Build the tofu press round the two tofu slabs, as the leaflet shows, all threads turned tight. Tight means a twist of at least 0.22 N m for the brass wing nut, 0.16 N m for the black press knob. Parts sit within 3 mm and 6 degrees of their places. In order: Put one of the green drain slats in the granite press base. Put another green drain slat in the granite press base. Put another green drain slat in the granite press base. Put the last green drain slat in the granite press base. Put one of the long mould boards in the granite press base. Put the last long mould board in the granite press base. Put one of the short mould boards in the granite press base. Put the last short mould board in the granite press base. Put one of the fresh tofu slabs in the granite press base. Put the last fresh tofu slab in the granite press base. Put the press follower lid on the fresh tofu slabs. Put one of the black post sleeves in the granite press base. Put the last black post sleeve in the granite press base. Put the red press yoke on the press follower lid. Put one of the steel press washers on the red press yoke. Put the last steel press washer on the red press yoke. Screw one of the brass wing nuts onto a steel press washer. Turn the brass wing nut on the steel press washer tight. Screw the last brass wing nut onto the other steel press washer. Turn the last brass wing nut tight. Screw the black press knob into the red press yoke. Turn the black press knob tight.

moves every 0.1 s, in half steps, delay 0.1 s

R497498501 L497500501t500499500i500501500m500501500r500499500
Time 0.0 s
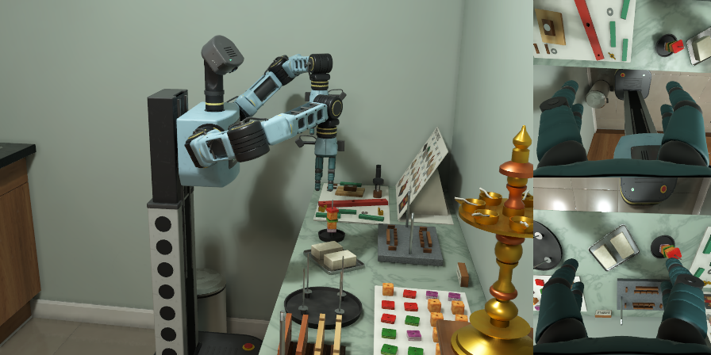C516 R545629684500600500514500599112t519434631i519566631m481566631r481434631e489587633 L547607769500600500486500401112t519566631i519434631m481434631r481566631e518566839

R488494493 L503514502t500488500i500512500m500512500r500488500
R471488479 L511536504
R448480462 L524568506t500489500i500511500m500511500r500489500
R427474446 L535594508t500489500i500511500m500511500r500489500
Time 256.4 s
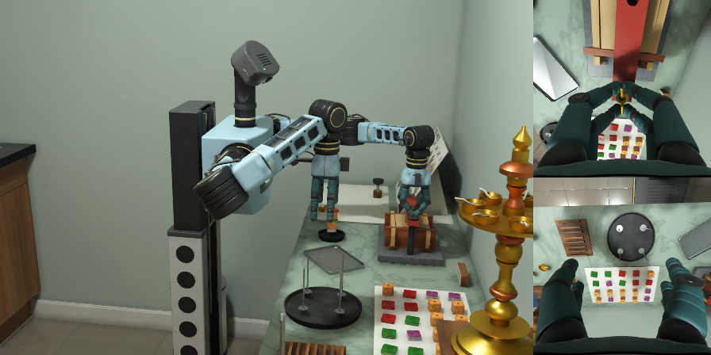C516 R536617591500600500519500598112t519434631i519566631m481566631r481434631e477596558 L610649673500600499598500481000t519506630i519493630m481494631r481507631e571603739

L498498508498636499500
L498498508498638499500
L498498508499638497500
L498498508499636497500
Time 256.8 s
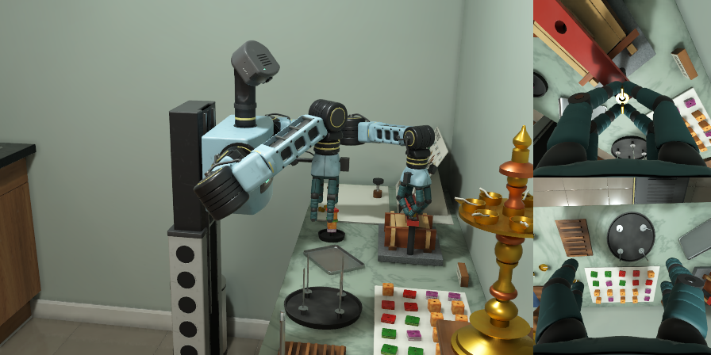C516 R536617591500600500519500598112t519434631i519566631m481566631r481434631e477596558 L610649673500600499554500416000t519507630i519493630m481494631r481507631e571603740

L498498508501636498500
L498498508500636500500i500536471m500537469
L498498508500636500500
L498498508498636499500
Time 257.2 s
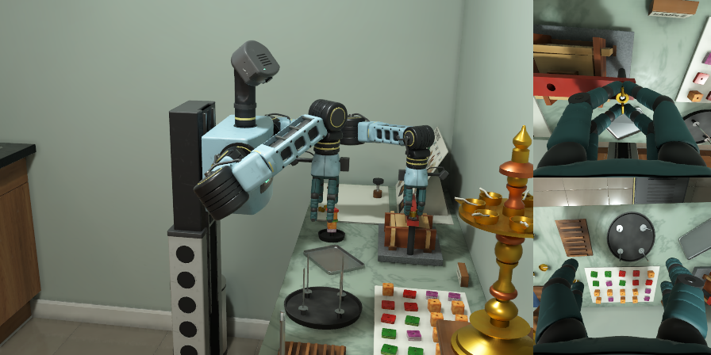C516 R536617591500600500519500598112t519434631i519566631m481566631r481434631e477596558 L610649673500600499477499403000t519507630i519493630m481494630r481507631e571603740

L500498509499636497500
L500498509499636497500
L501498507501636498500
L501498507500636500500
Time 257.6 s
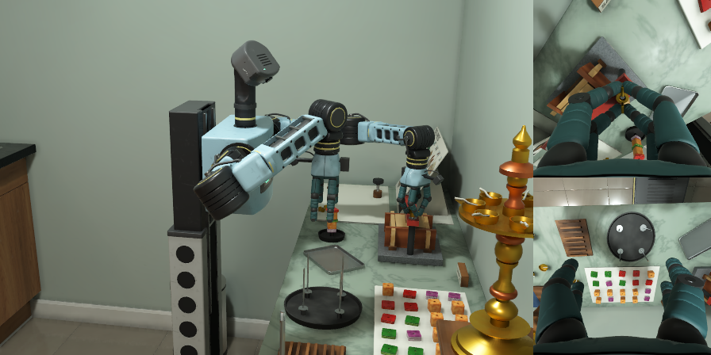C516 R536617591500600500519500598112t519434631i519566631m481566631r481434631e477596558 L610649673500600499414500449000t519507630i519493630m481494631r481507631e571603740

L501498507500636500500
L499498506498636499500
L499498506498636499500
L499498506498630499500
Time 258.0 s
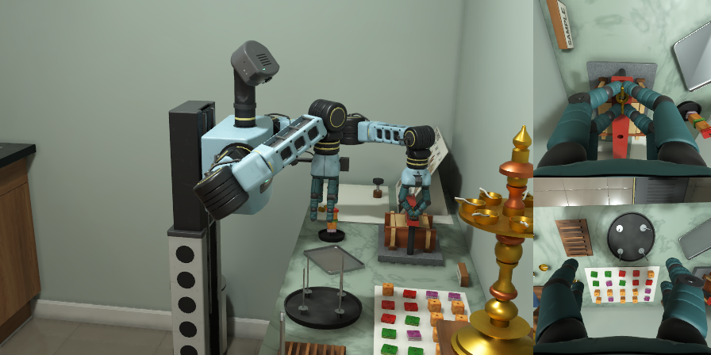C516 R536617591500600500519500598112t519434631i519566631m481566631r481434631e477596558 L610649673500600500403500526000t519507630i519493630m481494631r481507631e571603739

L499498506500592500500
L499498506500550500500
hold
hold
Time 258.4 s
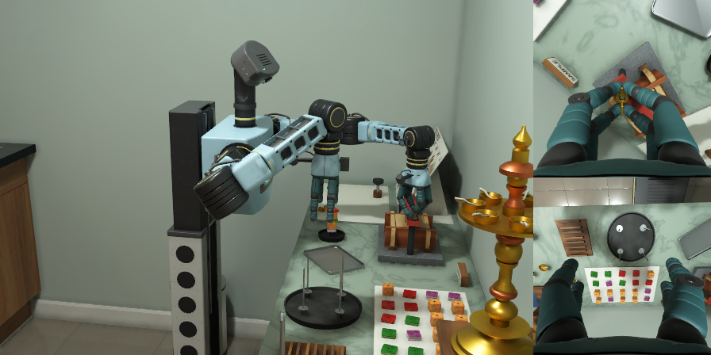C516 R536617591500600500519500598112t519434631i519566631m481566631r481434631e477596558 L610649673500600500434500575000t519506630i519493630m481494631r481507631e571603739

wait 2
Lt500488494i500521488m500522487r500477486
L500498504t500499500i500499500m500499500r500499500
L498490503t500502500i500498500m500498500r500502500
L498482503t500504500i500497500m500497500r500504500
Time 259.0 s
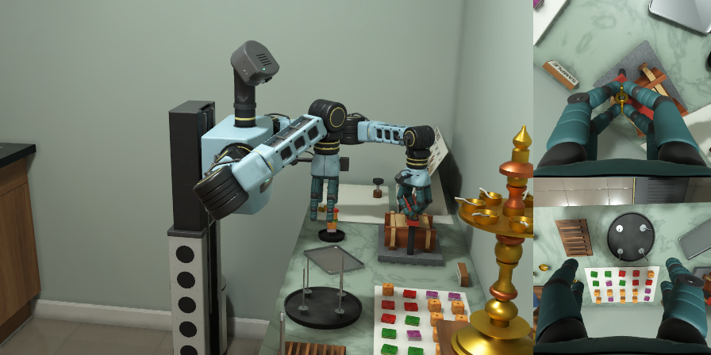C516 R536617591500600500519500598112t519434631i519566631m481566631r481434631e477596558 L610649673500600500435500576000t519507631i519491631m481492631r481508631e571603739

L498474503
L498470503500492500500
L496478503501454498500
L499488502501410498500m500499500r500501500
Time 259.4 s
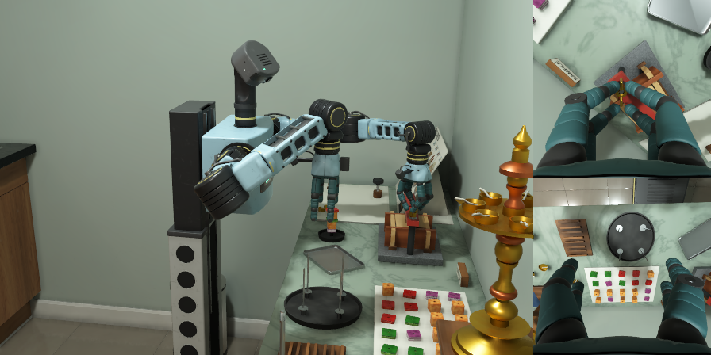C516 R536617592500600500519500598112t519434631i519566631m481566631r481434631e477597558 L610645674500600500433500574005t519511630i519489631m481490631r481511631e571601739

L499496502500378500500t500501500m500498500
L498498503500364500500i500499500r500501500
L498498503500360500500t500501501
L498498503500360500500
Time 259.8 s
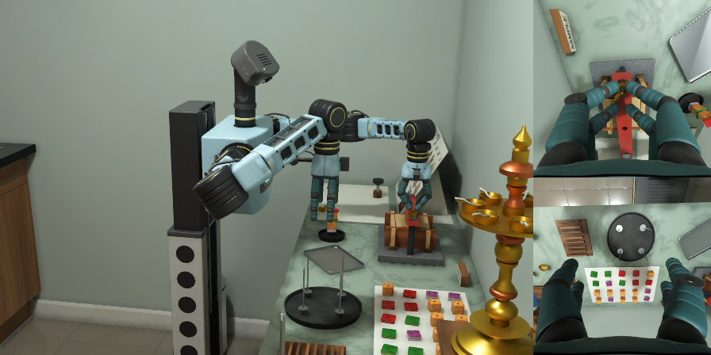C516 R536617591500600500519500598112t519434631i519566631m481566631r481434631e477597558 L610644674500600500401500514007t519512630i519489631m481488631r481512631e570600738

L498500503500360500500
L496500503500360500500
L498500503500360500500
L499498502500360500500
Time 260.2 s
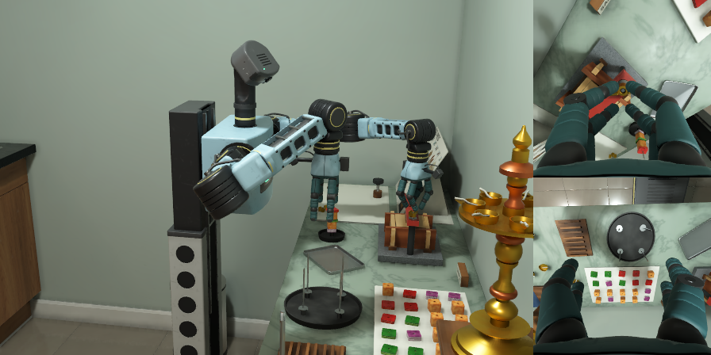C516 R536617591500600500519500598112t519434631i519566631m481566631r481434631e477597558 L610644674500600500423500436008t519512631i519488631m481488631r481512631e570600738

L499498502501360498500
L497498501501360498500
L496500503501360498500
L498500503498360499500
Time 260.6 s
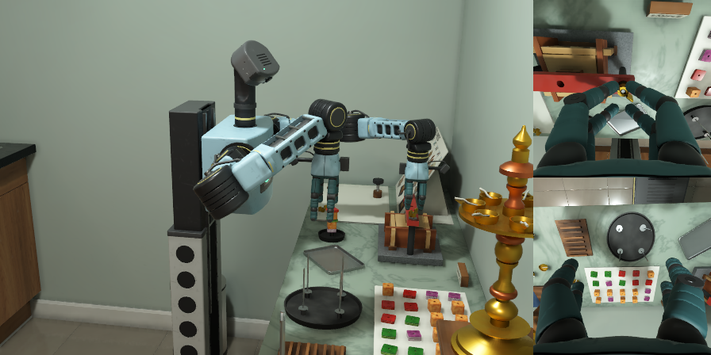C516 R536617591500600500519500598112t519434631i519566631m481566631r481434631e477597558 L610644674500600500495500400008t519512631i519488631m481488631r481512631e570600738

L498500503498360499500
L498498503500360500500
L499498502500360500500
L499498502500360500500
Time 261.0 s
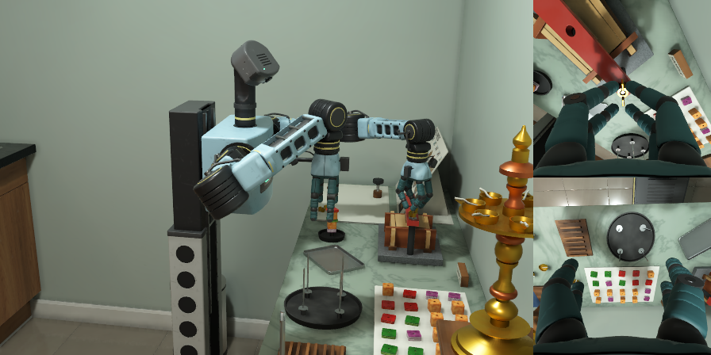C516 R536617592500600500519500598112t519434631i519566631m481566631r481434631e477597558 L610644674500600500571500429008t519512631i519488631m481488631r481512631e570600739

L499498502500360500500
L496500503500360500500
L496500503500358500500
L498502503500368500500
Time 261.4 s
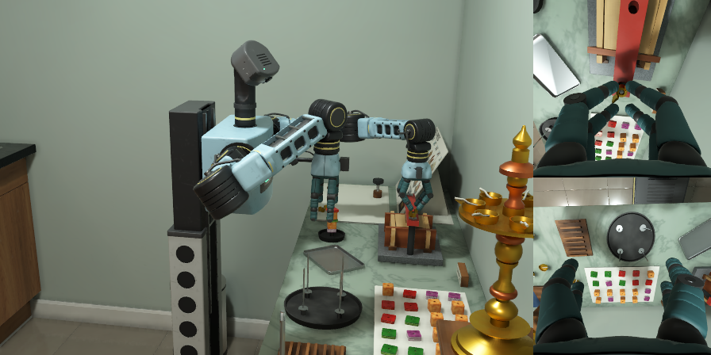C516 R536617591500600500519500598112t519434631i519566631m481566631r481434631e477597558 L610644674500600500600500504008t519512631i519488631m481488631r481512631e570600738

L498512503500408500500
L498524503500464500500
L499526502500534500500
L499518502500590500500
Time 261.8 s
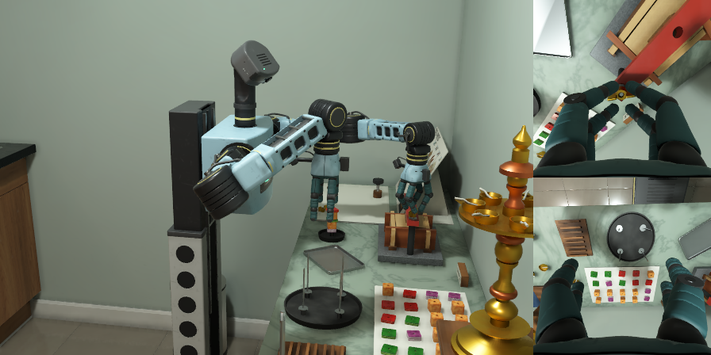C516 R536617591500600500519500598112t519434631i519566631m481566631r481434631e477597558 L610647674500600500587500549008t519512631i519488631m481488631r481512631e571601739

L499508502500624500500
L496502503500636500500
L498500503500638500500
L497500505500640500500m500498501
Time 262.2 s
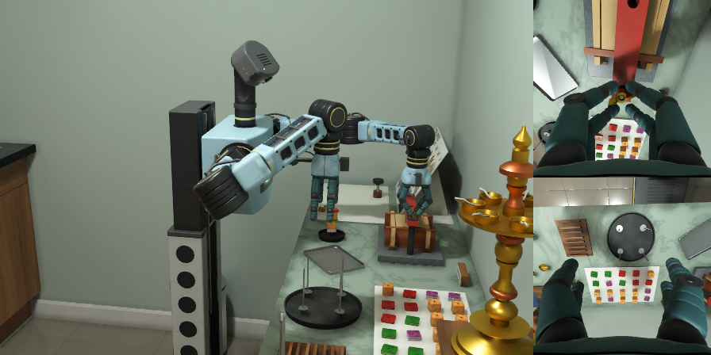C516 R536617591500600500519500598112t519434631i519566631m481566631r481434631e477597558 L610648673500600500598500482008t519512631i519488631m481489630r481512631e571602739

L498498503500640500500
L498498503500640500500m500497501
L498498503500638500500
L498500503498638499500m500496501
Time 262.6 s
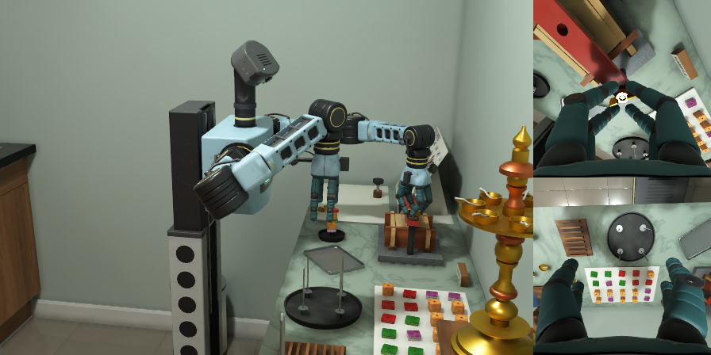C516 R536617591500600500519500598112t519434631i519566631m481566631r481434631e477597558 L610648674500600501553500415008t519512631i519488631m481489631r481512631e571602739

L498500503498638499500
L498500503499640502500
L498498503500640500500t500501500m500497501
L499498502500640500500
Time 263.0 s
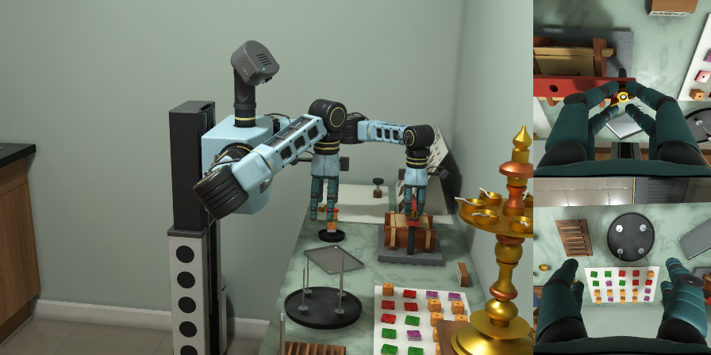C516 R536617592500600500519500598112t519434631i519566631m481566631r481434631e477596558 L610648674500600500474500403008t519512631i519488631m481487631r481512631e571602739

L499498502500640500500
L498498503500640500500m500499500
L498498503500640500500
L496500503500638500500m500501499
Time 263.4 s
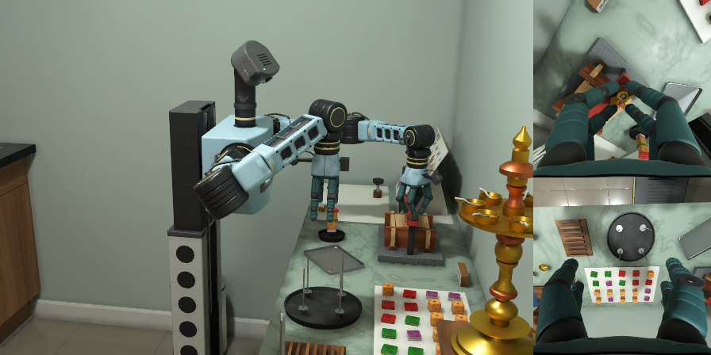C516 R536617591500600500519500598112t519434631i519566631m481566631r481434631e477597558 L610648674500600500411500454008t519513631i519488631m481485632r481512631e571602739

L496500503500638500500m500502499
L498498503499638502500
L498498503499640502500t499501500
L498498503500632500500m500501500
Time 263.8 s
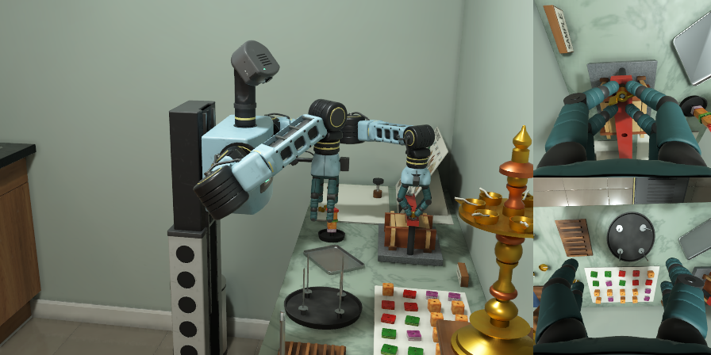C516 R536617591500600500519500598112t519434631i519566631m481566631r481434631e477597558 L610648674500600500406500534008t519512631i519488631m481487631r481512631e571602739

L498500503500594500500
L498500503500550500500
hold
L498498503
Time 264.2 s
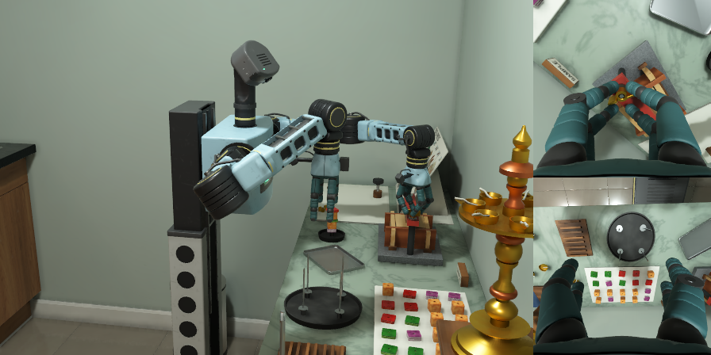C516 R536617591500600500519500598112t519434631i519566631m481566631r481434631e477597558 L610648674500600500435500576008t518512631i519488631m481487631r481512631e571602739

hold
hold
L498484503500450500500
L498470503500402500500
L498470503498366499500
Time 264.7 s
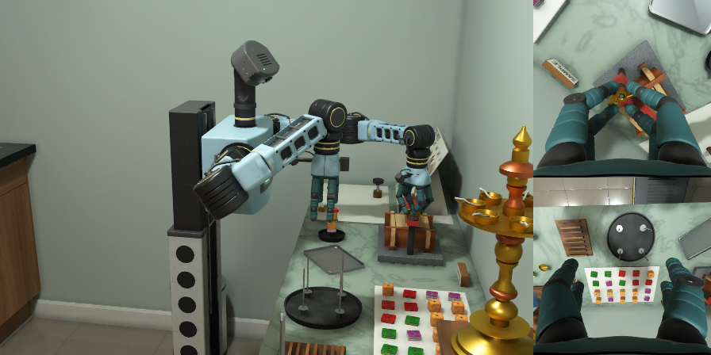C516 R536617591500600500519500598112t519434631i519566631m481566631r481434631e477597558 L610648674500600500431500572008t518512631i519488631m481487631r481512631e571602739

L499482502498356499500
L499494502500352500500t501500500
L499498502500352500500
L496500503500352500500
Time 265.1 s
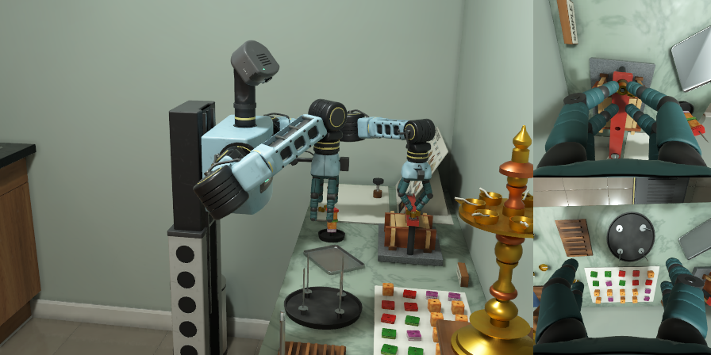C516 R536617591500600500519500598112t519434631i519566631m481566631r481434631e477597558 L610644674500600500400500499009t518513631i519488631m481487631r481512631e570600739

L496500503500352500500
L498500503500352500500
L498498503500352500500
L498498503500352500500
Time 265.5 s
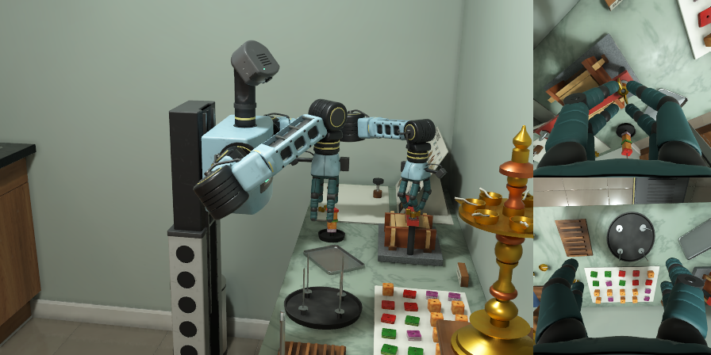C516 R536617591500600500519500598112t519434631i519566631m481566631r481434631e477597558 L610644674500600500437500422009t519513631i519488631m481487631r481512631e570600739

L499498502501352498500
L499500502501352498500
L497500501500352500500
L496500503500352500500
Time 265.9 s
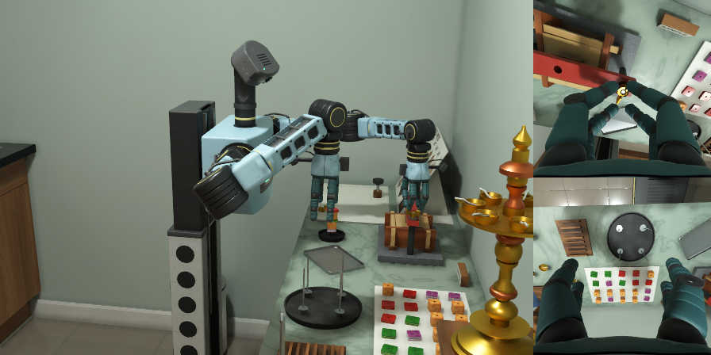C516 R536617591500600500519500598112t519434631i519566631m481566631r481434631e477597558 L610644674500600500520500402009t519513631i519488631m481487631r481512631e570600738

L498500503500360500500
L498512503500404500500
L499524502500460500500
L497526501500536500500
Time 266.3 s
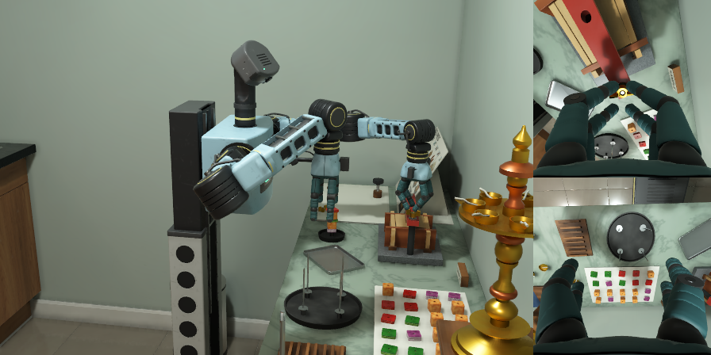C516 R536617591500600500519500598112t519434631i519566631m481566631r481434631e477597558 L610645674500600500584500446009t519513631i519488631m481487631r481512631e570600739

L499518502500594500500
L498508503500630500500
L498502503500644500500
L498500503500646500500
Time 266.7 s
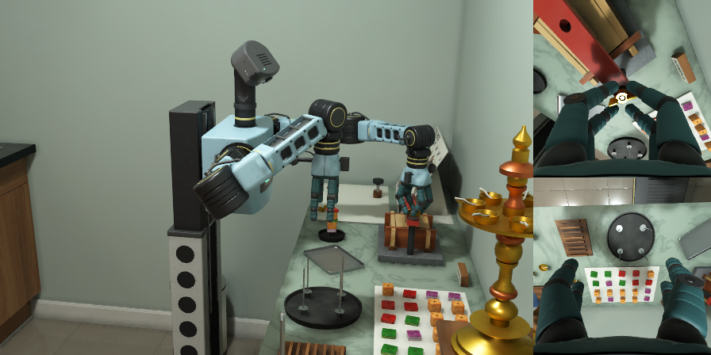C516 R536617591500600500519500598112t519434631i519566631m481566631r481434631e477597558 L610648674500600500558500419009t519513631i519488631m481488631r481512631e571602739

L498500503498648499500
L500498504498648499500
L498498503500648500500m500498501
L498498503500646500500t499499500
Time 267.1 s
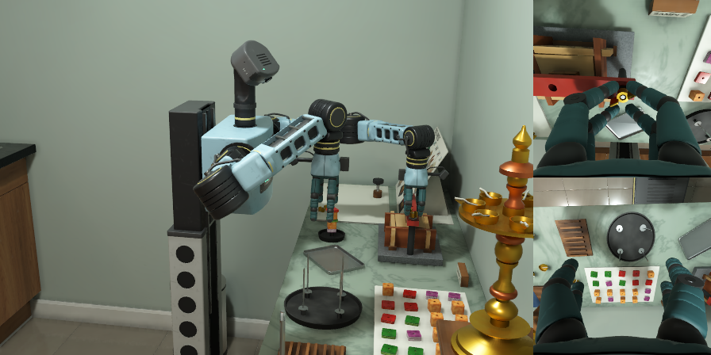C516 R536617591500600500519500598112t519434631i519566631m481566631r481434631e477596558 L610648674500600500475500403009t519513631i519488631m481489631r481512631e571602739

L498500503500646500500m500498501
L498500503499646502500
L498498503500648500500
L498498503500648500500m500500499
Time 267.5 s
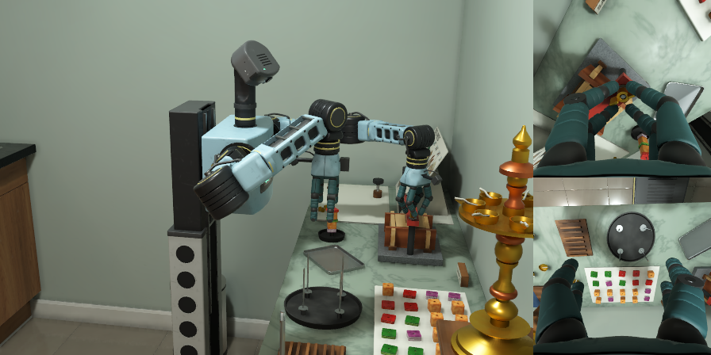C516 R536617591500600500519500598112t519434631i519566631m481566631r481434631e477597558 L610648674500600500410500457008t518513631i519488631m481487631r481512631e571602739

L498498503500648500500
L498500503500646500500m500501500
L498496503500630500500
L498484503500550500500
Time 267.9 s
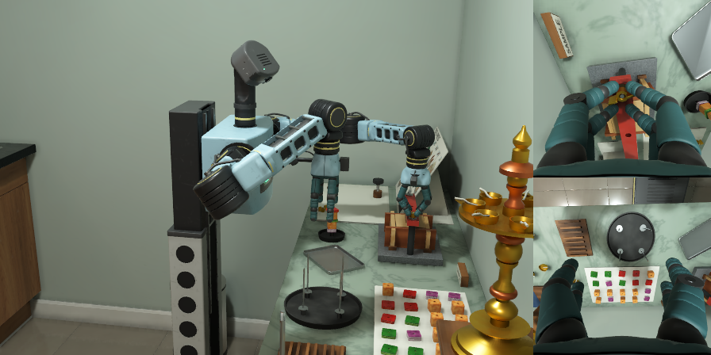C516 R536617591500600500519500598112t519434631i519566631m481566631r481434631e477597558 L610648674500600500409500541008t518512631i519488631m481487631r481512631e571602739

L498470503500458500500t500501500
L498472503500388500500
L499482502500360500500
L499494502500352500500
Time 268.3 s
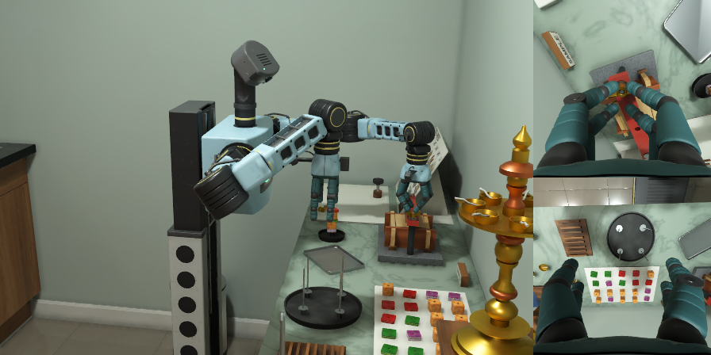C516 R536617592500600500519500598112t519434631i519566631m481566631r481434631e477596558 L610645674500600500409500541008t518512631i519488631m481488631r481512631e570600739

L499498502498352499500
L498498503498352499500
L498498503498352499500
L496498503500352500500
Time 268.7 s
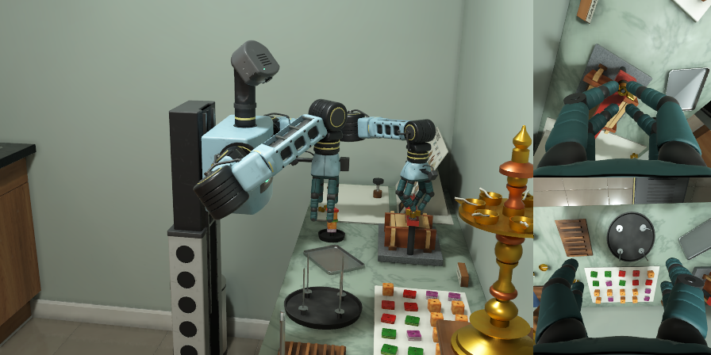C516 R536617591500600500519500598112t519434631i519566631m481566631r481434631e477597558 L610644674500600500410500456008t518513631i519488631m481488631r481512631e570600739

L497500501500352500500
L497500501500352500500
L498500503500352500500
L498498503500352500500
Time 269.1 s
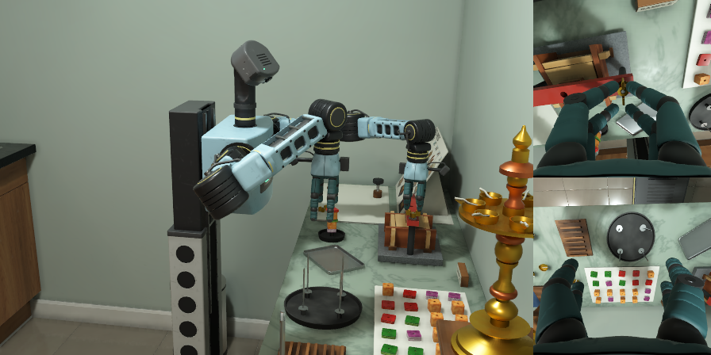C516 R536617591500600500519500598112t519434631i519566631m481566631r481434631e477597558 L610644674500600500477500403008t518513631i519488631m481488631r481512631e570600739

L498498503500352500500
L499498502500352500500
L497502501500360500500
L497514501500404500500
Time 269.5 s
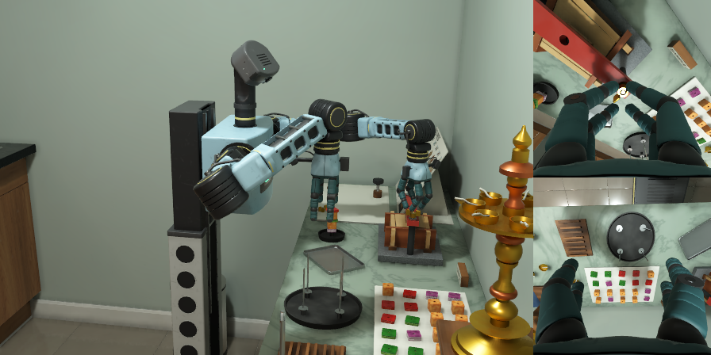C516 R536617592500600500519500598112t519434631i519566631m481566631r481434631e477597558 L610644674500600500560500420008t518513631i519488631m481488631r481512631e570600739

L498526503
L498524503500488500500
hold
hold
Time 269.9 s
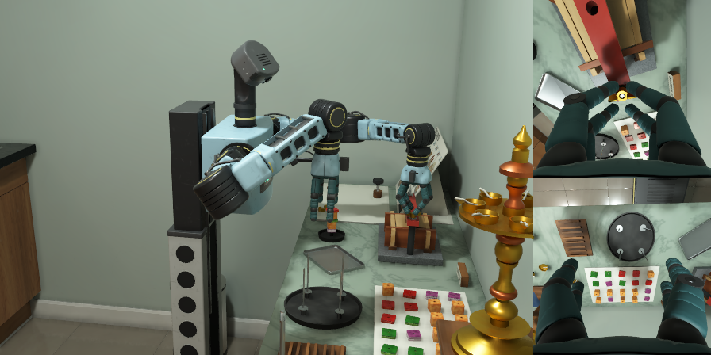C516 R536617591500600500519500598112t519434631i519566631m481566631r481434631e477597558 L610648674500600500587500451008t518513631i519488631m481488631r481512631e571601739

hold
hold
L498500503500548500500
L498502503500596500500
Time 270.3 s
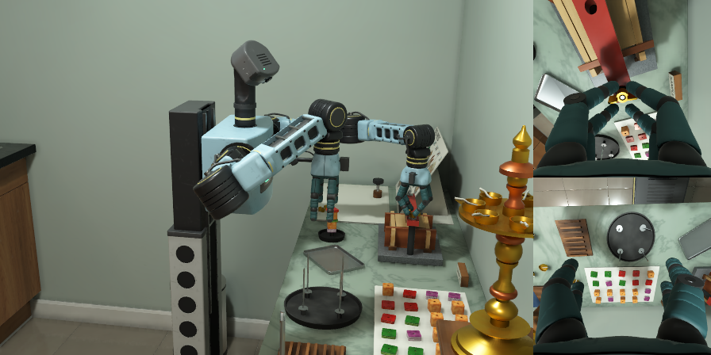C516 R536617591500600500519500598112t519434631i519566631m481566631r481434631e477597558 L610648674500600500587500450008t518513631i519488631m481488631r481512631e571602739

L498502503500634500500
L499502502500644500500m500499500
L500500504500646500500
L498500503498648499500
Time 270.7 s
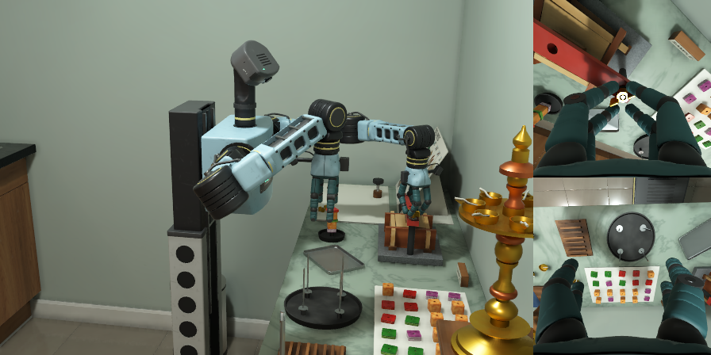C516 R536617591500600500519500598112t519434631i519566631m481566631r481434631e477597558 L610648674500600500529500404008t518513631i519488631m481489631r481512631e571602739

L498500503498648499500m500498500
L498500503498648499500
L499500502500646500500m500498500
L498500503500646500500
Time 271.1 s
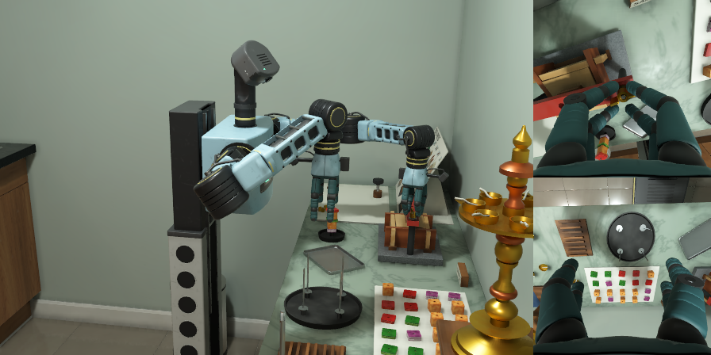C516 R536617591500600500519500598112t519434631i519566631m481566631r481434631e477596558 L610649674500600500445500416008t519513631i519488631m481488631r481512631e571602739

L498498503500648500500
L498498503500648500500m500500501
L498498503500648500500m500501500
L498500503500646500500
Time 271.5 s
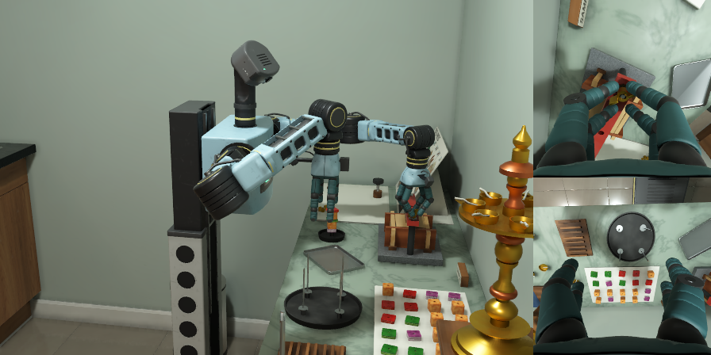C516 R536617591500600500519500598112t519434631i519566631m481566631r481434631e477597558 L610649674500600500401500488008t519513631i519488631m481487631r481512631e571602739

L498500503500646500500
L498496503500632500500t500500501
L498482503500550500500
L498470503500458500500
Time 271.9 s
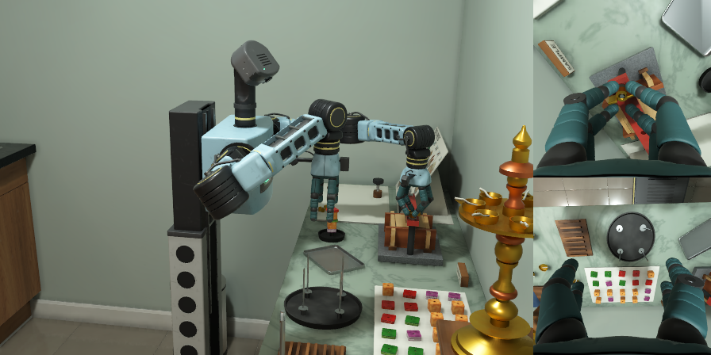C516 R536617591500600500519500598112t519434631i519566631m481566631r481434631e477597558 L610648674500600500423500564007t519512631i519488631m481487631r481512631e571602739

L498472503500388500500
L497484501500360500500
L497494501500352500500t500500499
L499498502498352499500
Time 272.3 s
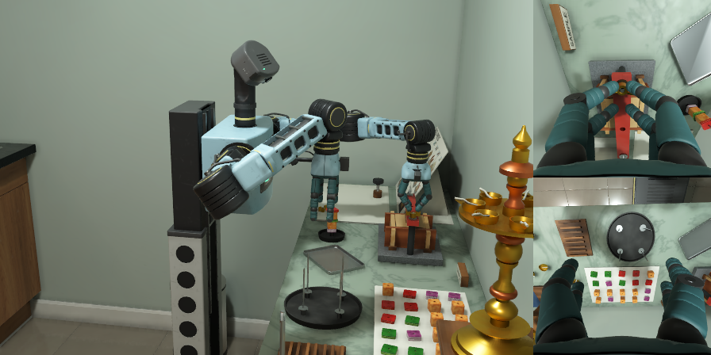C516 R536617592500600500519500598112t519434631i519566631m481566631r481434631e477597558 L610645674500600500400500510008t519512632i519488631m481487631r481512631e570600739

L498498503498352499500
L498498503500352500500
L496498503500352500500
L497500501500352500500
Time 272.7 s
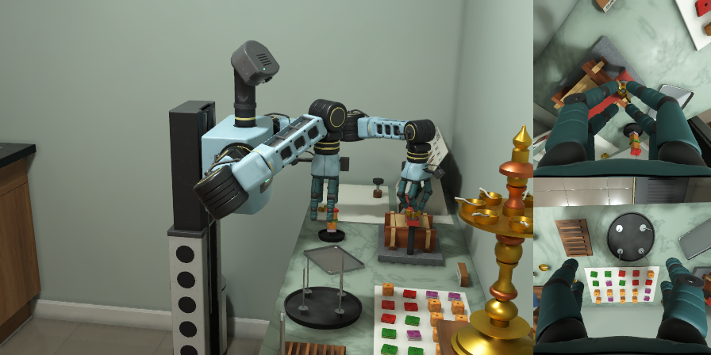C516 R536617592500600500519500598112t519434631i519566631m481566631r481434631e477597558 L610644674500600500429500429008t519512631i519488631m481487631r481512631e570600739

L499500502500352500500
L498500503500352500500
L498498503500352500500
L498498503501352498500
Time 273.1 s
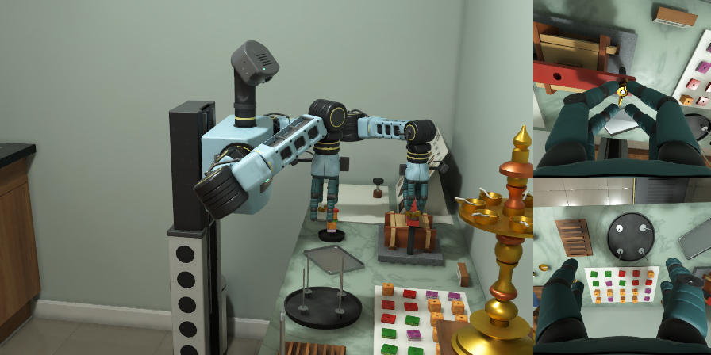C516 R536617591500600500519500598112t519434631i519566631m481566631r481434631e477597558 L610645674500600500509500400008t519512631i519488631m481487631r481512631e570600739

L499498502501352498500
L499502502500360500500
L497514501500404500500
L498526503500460500500
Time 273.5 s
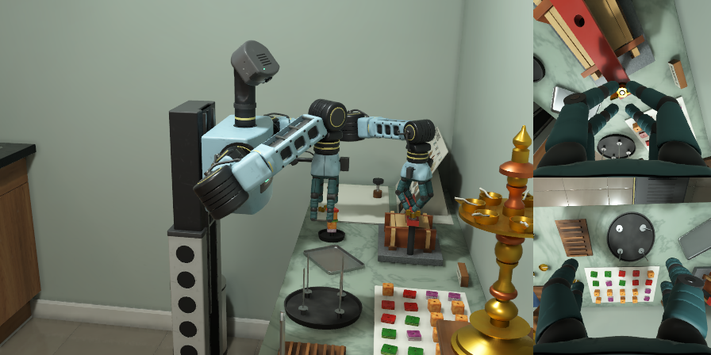C516 R536617591500600500519500598112t519434631i519566631m481566631r481434631e477597558 L610645674500600500581500441008t519512631i519488631m481487631r481512631e570600739

L498526503500536500500
L498516503500594500500
L496506503500630500500
L498502503500644500500
